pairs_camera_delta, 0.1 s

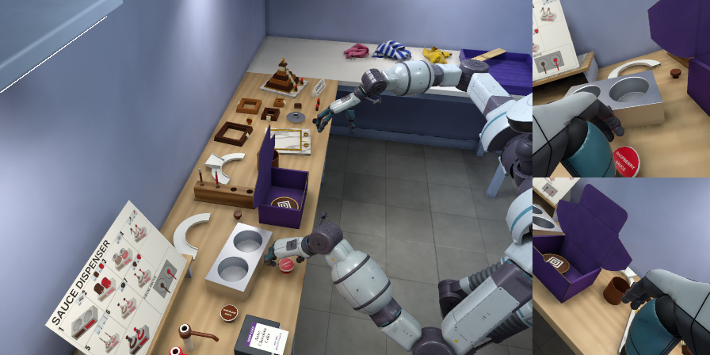R 303 -211 1777, -9 75 65, -99 -4 -10, 119, tips 21 -14 152, 30 129 153, 6 129 155. L 73 291 1460, 2 56 83, 100 1 -3, 70, tips 22 -14 154, 30 -103 155, 6 -106 155. Base. Camera 1234, -1 -75 -66

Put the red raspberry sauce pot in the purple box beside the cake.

R: position x=+0 y=+0 z=+0 thumb thumb_x=+0 thumb_y=+0 thumb_z=+0 index index_x=+0 index_y=+1 index_z=+0 middle middle_x=+0 middle_y=+0 middle_z=+0 | L: position x=+0 y=+16 z=+13 rotation rx=+0.1 ry=-0.3 rz=+0.1 grip=+6 thumb thumb_x=+0 thumb_y=+4 thumb_z=+0 index index_x=+0 index_y=-2 index_z=+0 middle middle_x=+0 middle_y=-1 middle_z=+0 | base forward=+0 left=+0 turn_left=+0.0
